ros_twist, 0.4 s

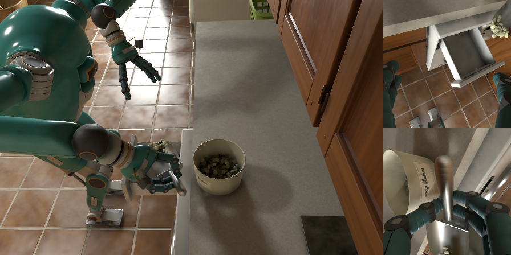R 507 -502 54, 62 18 -76, -66 -42 -63, 10, tips 0 -13 145, 12 14 146, -12 14 146. L 388 -168 88, 43 -41 -81, -45 -87 20, 126, tips 0 75 145, 12 -74 147, -12 -74 147. Camera 594 -953 677, -5 71 -70, 100 3 -5

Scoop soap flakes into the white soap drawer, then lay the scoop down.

right_twist: {linear: {x: -0.015, y: 0.099, z: -0.042}, angular: {x: -0.61, y: -0.44, z: 0.49}}
right_gripper: {position: 0.000}
right_thumb: {thumb_x: 0.000, thumb_y: 0.000, thumb_z: 0.000}
right_index: {index_x: 0.000, index_y: 0.000, index_z: 0.000}
right_middle: {middle_x: 0.000, middle_y: 0.000, middle_z: 0.000}
left_twist: {linear: {x: 0.000, y: 0.000, z: 0.000}, angular: {x: 0.00, y: 0.00, z: 0.00}}
left_gripper: {position: 0.126}
left_thumb: {thumb_x: 0.000, thumb_y: 0.000, thumb_z: 0.000}
left_index: {index_x: 0.000, index_y: 0.000, index_z: 0.000}
left_middle: {middle_x: 0.000, middle_y: 0.000, middle_z: 0.000}
